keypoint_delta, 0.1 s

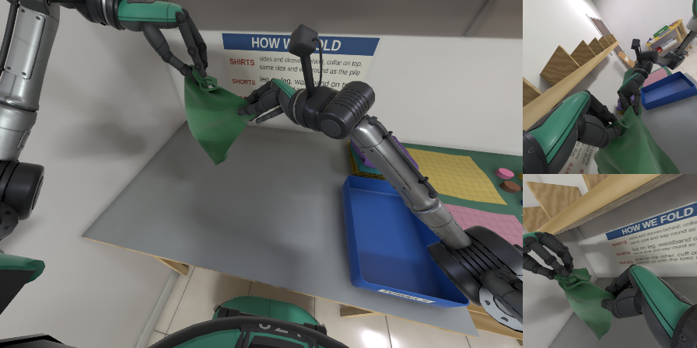R -40 198 370, -85 48 19, 16 -11 98, 0, tips 16 37 125, 22 52 126, 4 51 125, -13 47 122, -27 48 110. L -129 127 394, 42 90 5, -90 43 -12, 2, tips 20 -32 125, 22 -51 126, 3 -47 126, -13 -47 121, -27 -49 109. Base. Head 9 43. Camera 535, -1 75 66, 100 2 0

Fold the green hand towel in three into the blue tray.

R494465496517523508517521507t503536482i496479490m501491496r500500500l500500500 L482510500501498505493502505t499465485i496522490m502509495r500500500l499500500 B500500500 E499500
